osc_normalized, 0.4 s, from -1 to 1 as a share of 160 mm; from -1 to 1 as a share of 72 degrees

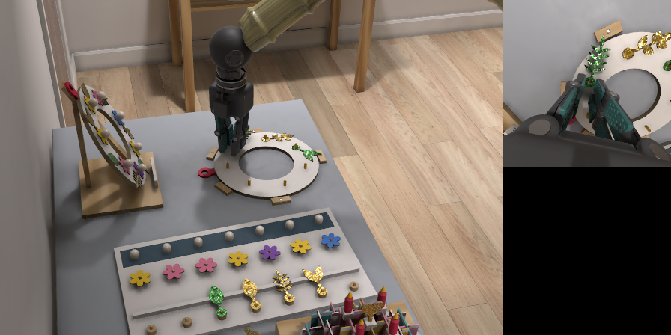R 785 -413 35, 0 -1 -100, -93 36 0, 17. Camera 617 842 961, 8 -78 -62, -99 -11 1

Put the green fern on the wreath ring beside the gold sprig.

[-0.002, -0.002, -0.031, 0.000, 0.000, 0.000, 0.76]
